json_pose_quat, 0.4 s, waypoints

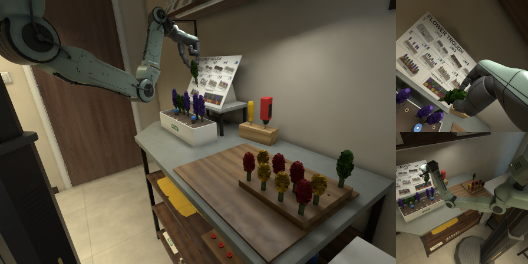R 715 -247 398, 2 -22 -98, 74 -65 16, 19, tips 20 29 149, 21 80 150, 8 53 76, -13 51 68. Base. Camera -368 -574 446, 89 27 -35, 27 -96 -8
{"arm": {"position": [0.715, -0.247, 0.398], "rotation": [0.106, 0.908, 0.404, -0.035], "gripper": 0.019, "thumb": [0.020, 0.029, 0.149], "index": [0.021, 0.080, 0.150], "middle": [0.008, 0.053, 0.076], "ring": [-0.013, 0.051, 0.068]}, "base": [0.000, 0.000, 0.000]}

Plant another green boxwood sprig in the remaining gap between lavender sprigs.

{"arm": {"position": [0.757, -0.202, 0.330], "rotation": [0.079, 0.913, 0.396, -0.052], "gripper": 0.004, "thumb": [0.021, 0.041, 0.146], "index": [0.022, 0.067, 0.147], "ring": [-0.013, 0.050, 0.069]}}
